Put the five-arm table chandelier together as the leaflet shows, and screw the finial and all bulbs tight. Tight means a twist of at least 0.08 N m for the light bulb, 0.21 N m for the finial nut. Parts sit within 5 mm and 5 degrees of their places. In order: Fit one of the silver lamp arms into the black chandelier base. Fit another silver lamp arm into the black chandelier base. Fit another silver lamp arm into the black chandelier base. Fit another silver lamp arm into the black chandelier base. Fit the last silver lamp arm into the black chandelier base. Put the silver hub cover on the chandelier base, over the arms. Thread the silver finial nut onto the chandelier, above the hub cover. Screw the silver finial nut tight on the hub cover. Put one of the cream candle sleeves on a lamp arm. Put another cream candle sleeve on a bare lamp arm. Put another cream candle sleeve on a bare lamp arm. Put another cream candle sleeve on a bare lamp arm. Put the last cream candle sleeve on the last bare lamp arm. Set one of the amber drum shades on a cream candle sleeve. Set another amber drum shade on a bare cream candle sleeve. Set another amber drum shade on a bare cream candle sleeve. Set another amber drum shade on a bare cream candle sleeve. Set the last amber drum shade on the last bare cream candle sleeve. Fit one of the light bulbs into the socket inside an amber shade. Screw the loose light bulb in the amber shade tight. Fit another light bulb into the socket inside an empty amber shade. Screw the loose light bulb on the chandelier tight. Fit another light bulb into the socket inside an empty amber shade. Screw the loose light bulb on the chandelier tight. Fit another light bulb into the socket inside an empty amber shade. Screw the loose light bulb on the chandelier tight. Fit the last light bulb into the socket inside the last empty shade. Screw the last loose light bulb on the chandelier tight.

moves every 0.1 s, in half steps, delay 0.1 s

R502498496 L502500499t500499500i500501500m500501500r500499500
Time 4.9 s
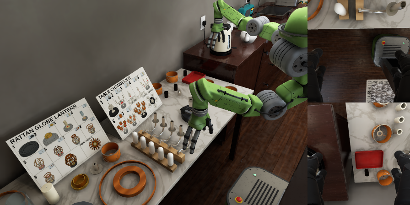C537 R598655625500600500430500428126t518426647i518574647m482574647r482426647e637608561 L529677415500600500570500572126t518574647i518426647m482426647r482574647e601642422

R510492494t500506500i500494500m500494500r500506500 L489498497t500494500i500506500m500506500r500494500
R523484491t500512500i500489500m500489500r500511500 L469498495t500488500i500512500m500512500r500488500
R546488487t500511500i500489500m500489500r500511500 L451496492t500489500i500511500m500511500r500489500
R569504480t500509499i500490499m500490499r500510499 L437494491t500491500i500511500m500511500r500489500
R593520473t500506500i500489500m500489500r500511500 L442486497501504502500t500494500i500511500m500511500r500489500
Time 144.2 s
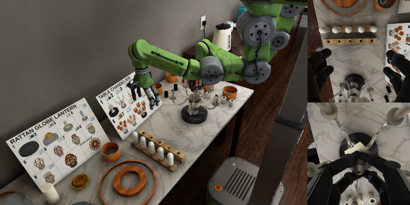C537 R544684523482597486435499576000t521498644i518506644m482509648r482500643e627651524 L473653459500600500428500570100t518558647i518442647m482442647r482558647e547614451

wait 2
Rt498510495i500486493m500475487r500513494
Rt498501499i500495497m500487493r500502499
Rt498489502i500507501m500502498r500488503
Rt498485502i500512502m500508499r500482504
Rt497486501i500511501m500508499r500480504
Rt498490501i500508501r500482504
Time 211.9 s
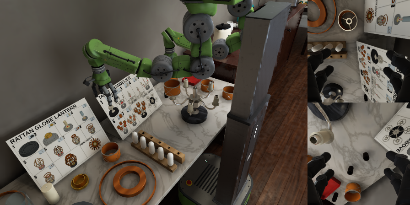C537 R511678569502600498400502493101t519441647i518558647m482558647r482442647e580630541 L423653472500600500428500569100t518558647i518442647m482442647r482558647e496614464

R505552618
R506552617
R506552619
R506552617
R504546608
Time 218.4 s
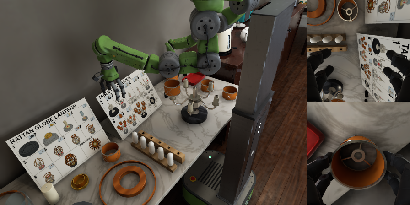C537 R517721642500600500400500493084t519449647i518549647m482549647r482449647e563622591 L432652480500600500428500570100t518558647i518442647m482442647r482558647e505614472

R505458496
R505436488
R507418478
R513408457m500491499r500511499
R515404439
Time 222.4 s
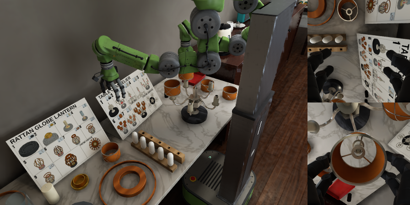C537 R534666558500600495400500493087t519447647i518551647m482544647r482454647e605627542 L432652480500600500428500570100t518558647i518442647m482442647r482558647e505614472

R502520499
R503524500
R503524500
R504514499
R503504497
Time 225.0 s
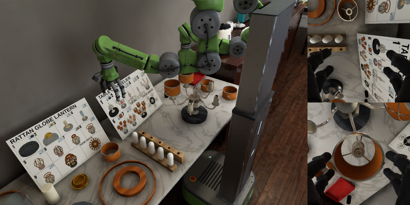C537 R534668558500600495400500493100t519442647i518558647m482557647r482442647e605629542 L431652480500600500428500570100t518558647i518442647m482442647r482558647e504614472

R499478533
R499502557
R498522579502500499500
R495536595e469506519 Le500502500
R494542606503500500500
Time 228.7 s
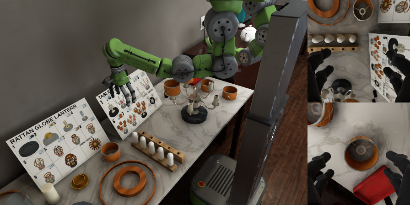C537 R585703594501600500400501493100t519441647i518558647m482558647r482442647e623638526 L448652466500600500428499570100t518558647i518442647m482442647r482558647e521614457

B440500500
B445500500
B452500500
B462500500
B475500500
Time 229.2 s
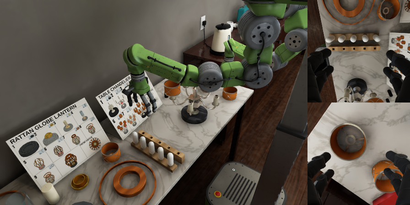C537 R609703574501600500400501493100t519441647i518558647m482558647r482442647e646638507 L471652445500600500428499570100t518558647i518442647m482442647r482558647e544614437

B488500500
hold
hold
hold
hold
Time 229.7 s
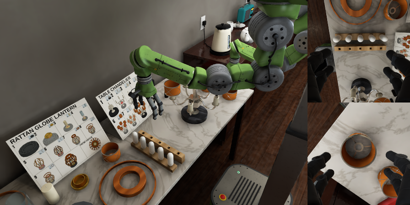C537 R613703569501600500400501493100t519441647i518558647m482558647r482442647e651638503 L476652441500600500428499570100t518558647i518442647m482442647r482558647e549614433

hold
hold
hold
hold
hold
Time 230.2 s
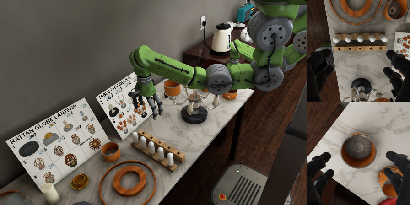C537 R614703569500600500400500493100t519441647i518558647m482558647r482442647e651638502 L476652441499600500428499570100t518558647i518442647m482442647r482558647e549614433

R500518503
R503534503
R506540500
R504536499
R503522500501500502500
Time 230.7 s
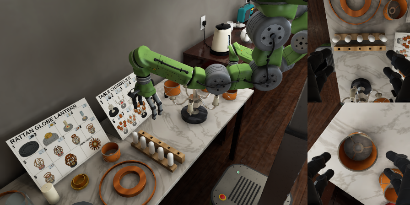C537 R613709570501600500400501493100t519441647i518558647m482558647r482442647e651640503 L476652441500600500428500570100t518558647i518442647m482442647r482558647e549614433

hold
R502500499
hold
hold
hold
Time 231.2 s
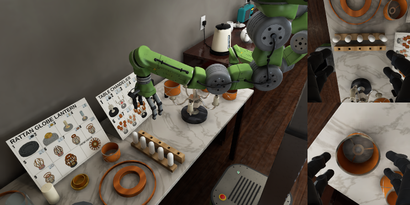C537 R613712570500600500400500493100t519441647i518558647m482558647r482442647e651641503 L476652441500600500428500570100t518558647i518442647m482442647r482558647e549614433

R505518496
R505534493
R505540496
R503536497
R502522499
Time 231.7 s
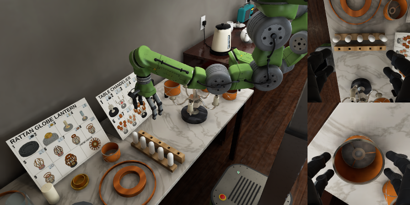C537 R614719569500600500400500493100t519441647i518558647m482558647r482442647e651642503 L476652441500600500428500570100t518558647i518442647m482442647r482558647e549614433

R502508499500500503500
L503498497
Rt500504500i500498500m500498500r500502500
Rt500506500i500496500m500496500r500504500
Ri500496500m500496500r500505500
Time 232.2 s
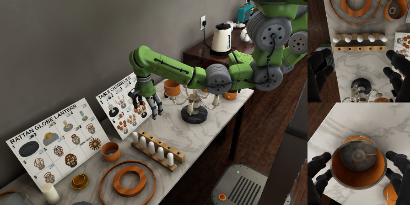C537 R614721569499600500400499493097t519444647i518557647m482557647r482443647e651643503 L476652441500600500428500570100t518558647i518442647m482442647r482558647e549614433

Ri500496500m500495500r500505500
Ri500495500m500495500r500505500
Rt500501500m500495500r500505500
Rt500502500i500495500m500495500r500505500
Rt500503500i500501500m500495500r500499500
Rt500504500i500501500m500501500
Rt500502500i500494500m500495500r500506500
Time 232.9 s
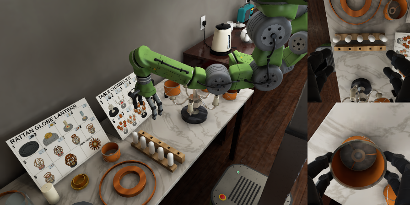C537 R614721569499600500400499493088t519448647i518552647m482550647r482448647e651643503 L476652441500600500428500570100t518558647i518442647m482442647r482558647e549614433

Rt500506500i500488500m500489500r500512500
Rt500509501i500483500m500483500r500516500
Rt500509500i500485500
Ri500486500m500486499
hold
Rt499509500
hold
R502496499
R502480499
R500458500
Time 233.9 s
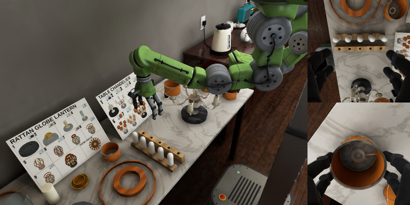C537 R614721569499600500400499493084t519449647i518550647m482548647r482449647e651643503 L476652441500600500428500570100t518558647i518442647m482442647r482558647e549614433

R496430501
R488408505
R473394508
R455388510
R437392516
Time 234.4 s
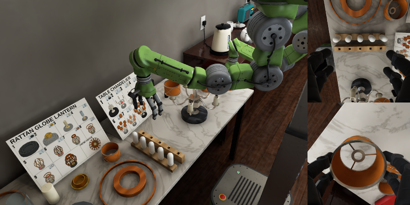C537 R610698570499600500400499493084t519449647i518550647m482548647r482449647e650639503 L476652441500600500428500570100t518558647i518442647m482442647r482558647e549614433

R419404520
R402418525
R394434524e433464566
R388450524e426466562
R391460518e424470556
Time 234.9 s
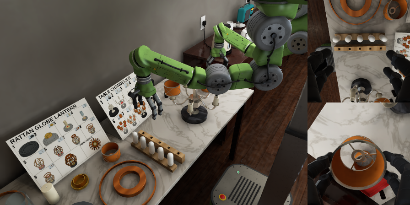C537 R585677576500600500400500493084t519449647i518550647m482548646r482449647e638630518 L476652441500600500428500570100t518558647i518442647m482442647r482558647e549614433

R408468501501500502500e438478536
R428468475e458484513
R456470438e486492483
R479468409
R500470388500500503500
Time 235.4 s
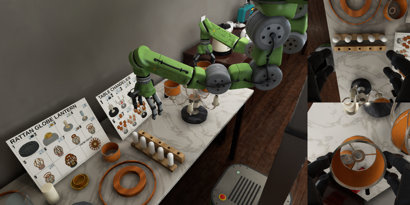C537 R565668569500600501400500493084t519449647i518550647m482548646r482449647e624625524 L476652441500600500428500570100t518558647i518442647m482442647r482558647e549614433

R514472379500500503500
R520474374
R520474374
R518474375
R517476376
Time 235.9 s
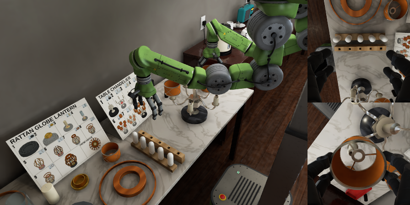C537 R568661536498600502400498493084t519449647i518550647m482548646r482449647e635625510 L476652441500600500428500570100t518558647i518442647m482442647r482558647e549614433

R518480375
R518488381
R515508399
R512530423
R509542455
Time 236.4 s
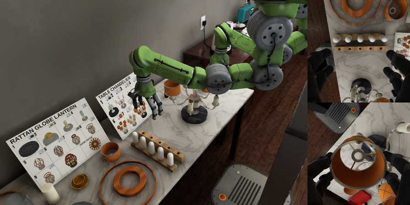C537 R571659506498600502400498493084t519449647i518550647m482548646r482449647e643625503 L476652441500600500428500570100t518558647i518442647m482442647r482558647e549614433

R507542481498500501500
R505526493
hold
hold
hold
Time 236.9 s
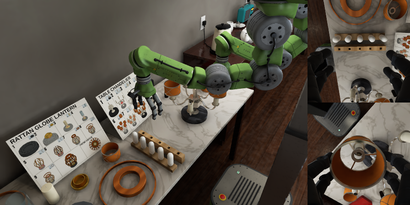C537 R572666501498600501400498493084t519449647i518550647m482548646r482449647e645632503 L476652441500600500428500570100t518558647i518442647m482442647r482558647e549614433

hold
hold
R504500502
hold
R503500500
hold
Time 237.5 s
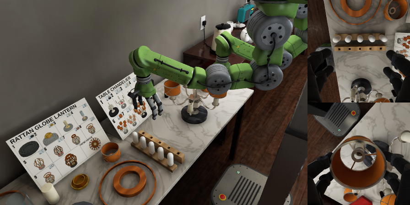C537 R572666502498600501400498493084t519449647i518550647m482548646r482449647e645632503 L476652441500600500428500570100t518558647i518442647m482442647r482558647e549614433

hold
R498502501
R495508504497500500500
R497516503
R501522502e503508500
R503522500e506504500
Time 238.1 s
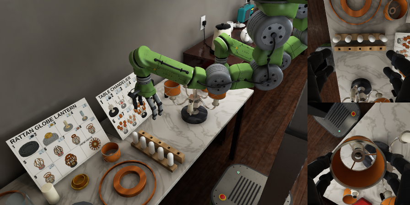C537 R571669502498600500400498493084t519449647i518550647m482548646r482449647e644633503 L476652441500600500428500570100t518558647i518442647m482442647r482558647e549614433

R503522500e506506500
R503514500
hold
hold
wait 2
Rt500507500i499490500m499490500r499512500
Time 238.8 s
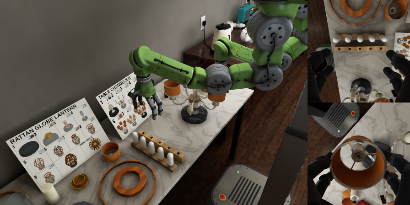C537 R571673502498600500400498493086t519448647i518550647m482549646r482449646e645634503 L476652441500600500428500570100t518558647i518442647m482442647r482558647e549614433

Rt500502500i500497500m500496500r500504500
Rt500499500i500501500m500501500r500499500
Rt500499500i500501500m500501500r500499500
Rt500498500i500502500m500502500r500498500
Rt500498500i500502500m500502500r500498500
Rt500495500i500505500m500507500r500495500
R503500500t500497500m500506500r500496500
Rr500498500
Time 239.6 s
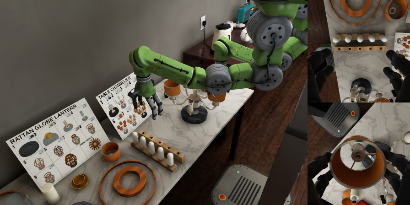C537 R571673502498600500400498493095t519444647i518555647m482554647r482444647e645634503 L476652441500600500428500570100t518558647i518442647m482442647r482558647e549614433

hold
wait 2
R503480500t500498500i500502500m500502500r500498500
R503462500e497466500
R504450505e500450500
R505448512e501446502
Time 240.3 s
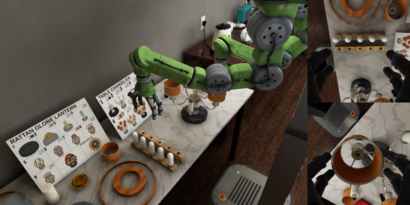C537 R571669502498600500400498493099t519442647i518558647m482558647r482442647e645631503 L476653441500600500428500570100t518558647i518442647m482442647r482558647e549614433

R508466533e503460503
R509488556
R510514579502500499500
R512532596
R513542606
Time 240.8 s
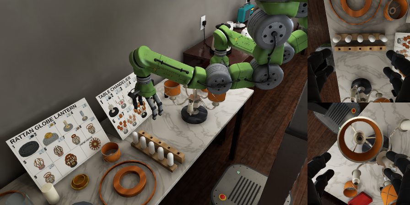C537 R572663513498600500400498493100t519442647i518558647m482558647r482442647e646624504 L476652441500600500428500570100t518558647i518442647m482442647r482558647e549614433

R514546610
R515548612
R514548613
R514548613
R514548613503500500500
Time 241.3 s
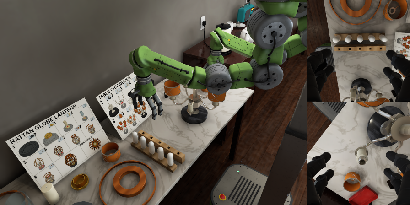C537 R575675543499600499400499493100t519442647i518558647m482558647r482442647e642629508 L476652441500600500428499570100t518558647i518442647m482442647r482558647e549614433

R514548613
R512548611
R514548613503500500500
R514548613
R513552609
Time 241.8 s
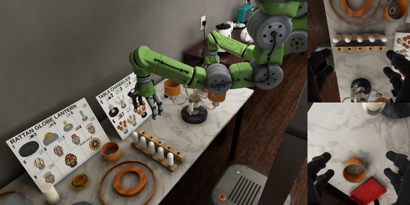C537 R578689573500600499400499493100t519442647i518558647m482558647r482442647e634631520 L476652441500600500428499570100t518558647i518442647m482442647r482558647e549614433

R510560600503500500500
R509568580
R508568557
R504558531
R502544511
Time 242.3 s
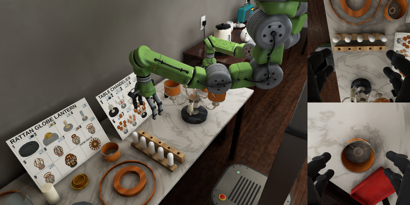C537 R580706597500600499400500493100t519442647i518558647m482558647r482442647e626631536 L476652441500600500428500570100t518558647i518442647m482442647r482558647e549614433

R501524502
R502506499503500500500
hold
R500500497
R500502500
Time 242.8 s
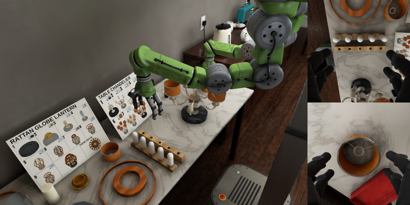C537 R581712598500600500400500493100t519442647i518558647m482558647r482442647e625632537 L476652441500600500428500570100t518558647i518442647m482442647r482558647e549614433

R501518502
R501536502
R500542500
R500536500501500502500
R502522499
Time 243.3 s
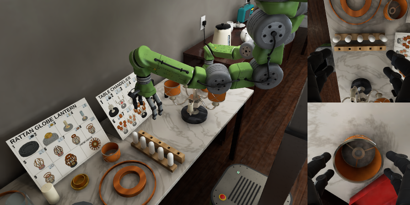C537 R580718599500600500400500493100t519442647i518558647m482558647r482442647e624632539 L476652441500600500428500570100t518558647i518442647m482442647r482558647e549614433

hold
hold
Rt500504500i500497500m500497500r500503500
Rt500507500i500495500m500495500r500505500
Rt500505500m500495500r500505500
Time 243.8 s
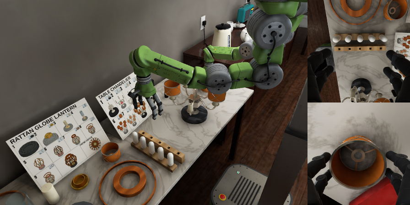C537 R580721599500600500400500493099t519443647i518558647m482557647r482442647e624633540 L476652441500600500428500570100t518558647i518442647m482442647r482558647e549614433

Ri500495500m500495500r500505500
Rt500501500i500495500m500495500r500505500
Ri500495500m500495500r500505500
Rt500503500i500495500m500495500r500505500
Rt500504500i500501500m500499500r500501500
Rt500501500i500498500m500497500r500503500
Rt500504500i500491500m500491500r500509500
Rt500508500i500484500m500485500r500515500
Rt500510500i500484500m500484500r500516500
Rr500516500
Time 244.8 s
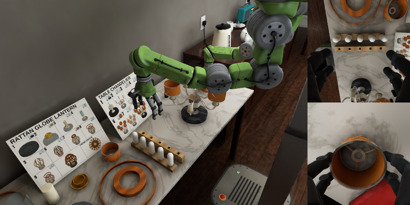C537 R580721599500600500400500493084t519449646i518549647m482548647r482450646e624633540 L476652441500600500428500570100t518558647i518442647m482442647r482558647e549614433

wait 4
R502498499
hold
hold
R502480499
R500458497
R500434494
R501416489
R500398479
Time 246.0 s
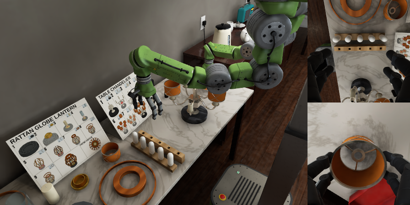C537 R580713598500600501400500493083t519449646i518549647m482548647r482450646e625633537 L476652441500600500428500570100t518558647i518442647m482442647r482558647e549614433

R498390467
R496390453e509474471
R493394440e509470468
R491404426e510474462
R487416413497500500500
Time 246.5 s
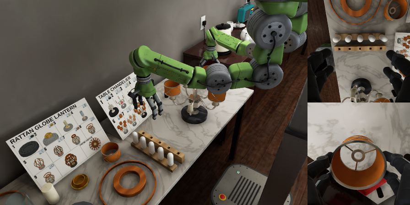C537 R579685588499600501400499493083t519449646i518549647m482548647r482450646e629628528 L476652441500600500428500570100t518558647i518442647m482442647r482558647e549614433

R487428400
R486440393
R486454390 L503498500
R486464390496500501500
R488476399
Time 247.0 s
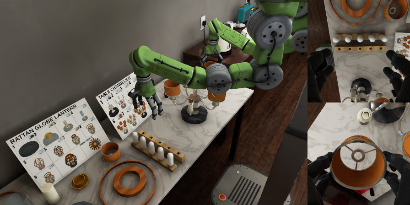C537 R575667562499600501400499493083t519449646i518549647m482548647r482450646e635624515 L476652441500600500428500570100t518558647i518442647m482442647r482558647e549614433

R490488416
R494506441
R497518466
R500514484
R502504496
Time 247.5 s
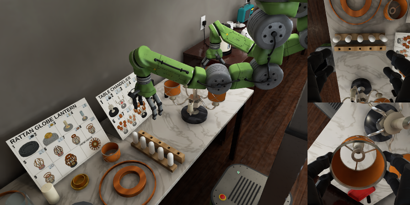C537 R572666543498600500400498493083t519449646i518549647m482548647r482450646e639626509 L476652441500600500428500570100t518558647i518442647m482442647r482558647e549614433

hold
hold
hold
hold
R503502500497500500500
R503506500
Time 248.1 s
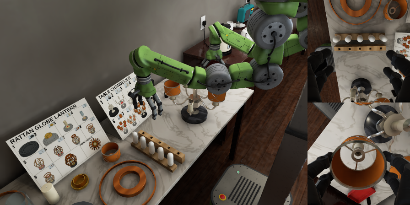C537 R572666542498600499400498493083t519449646i518549647m482548647r482450646e639626509 L476652441500600500428500570100t518558647i518442647m482442647r482558647e549614433

R503514500
R503522500
R502524499
R502522499
R503514497
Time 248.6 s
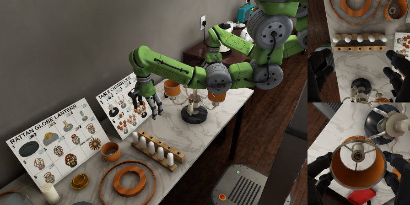C537 R572671542498600498400498493083t519449646i518549647m482548647r482450646e639628509 L476652441500600500428500570100t518558647i518442647m482442647r482558647e549614433

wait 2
Rt499507500i500490500m500490500r500512500
R503500500t500502500i500496500m500497500r500504500
Rt500499500i500501500m500501500r500499500
Rt500499500i500501500m500501500r500499500
Rt500498500i500502500m500502500r500498500
Rt500498500i500502500m500502500r500498500
Rt500495500i500506500m500507500r500495500
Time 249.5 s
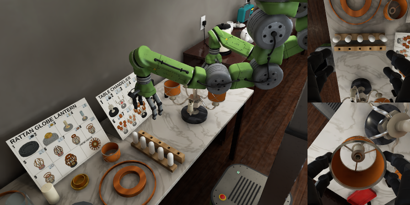C537 R572673542498600498400498493088t519447646i518551647m482550647r482448646e640629509 L476652441500600500428500570100t518558647i518442647m482442647r482558647e549614433

Rt500496500
Rt500498500r500498500
hold
Rt500501500
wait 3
R503480500 L498494510
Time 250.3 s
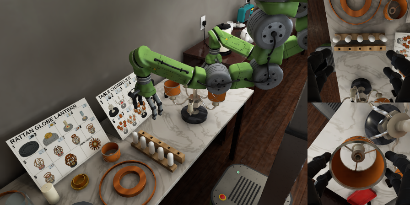C537 R572673542498600498400498493096t519444646i518556647m482556647r482444646e640629509 L476652441500600500428500570100t518558647i518442647m482442647r482558647e549614433

R501460502 L492494521
R501452507 L483510536
R498454515t500503500i500498500m500497500r500504500 L477534549
R490462543t500509500i500492500m500492500r500509500e472462522 L470554563
R484474573t500512500i500488500m500488500r500513500 L466568570e468526530
